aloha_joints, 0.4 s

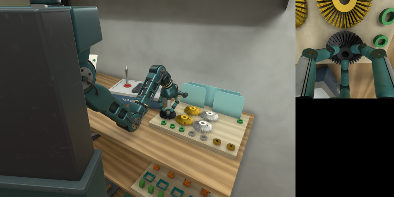R joints 33 33 102 -17 -98 -161, 470 -294 854, 0 0 -100, -50 87 0, 29, tips 0 -22 151, 20 12 152, -20 12 152. Torso joints 557. Base. Camera -393 -259 1366, 89 8 -45, 9 -100 0
[0.578, 0.575, 1.783, -0.301, -1.711, -2.816, 0.20, 0.000, -0.022, 0.151, 0.020, 0.012, 0.152, -0.020, 0.012, 0.152, 0.557, 0.000, 0.000, 0.000]

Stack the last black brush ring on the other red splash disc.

[0.577, 0.587, 1.791, -0.300, -1.729, -2.825, 0.10, 0.000, -0.007, 0.145, 0.001, 0.001, 0.141, 0.000, 0.000, 0.141, 0.557, 0.000, 0.000, 0.000]
